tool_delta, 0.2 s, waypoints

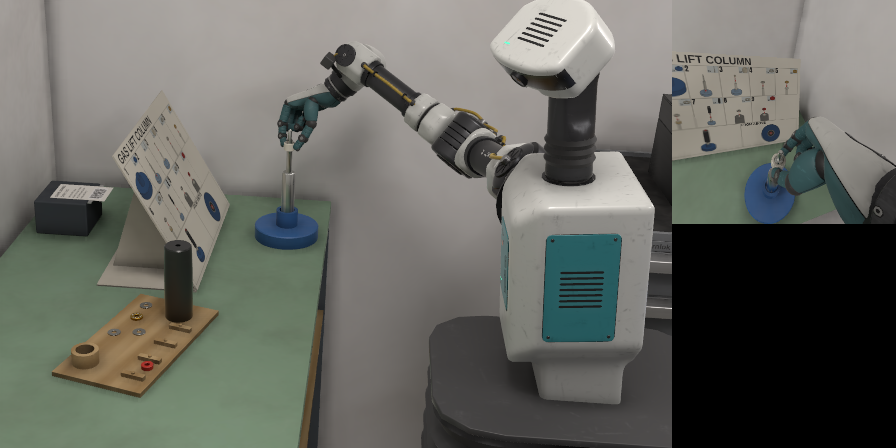R -59 680 1934, -26 89 -37, -82 0 58, 9, tips 15 29 124, 15 62 125, 7 44 67, -10 41 60, -22 40 54. Base. Camera 1692, 2 41 91, 100 -5 0

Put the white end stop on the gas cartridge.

R488500525500500500491t500504499i500496499m500500500r500500500l500500500 B500500500
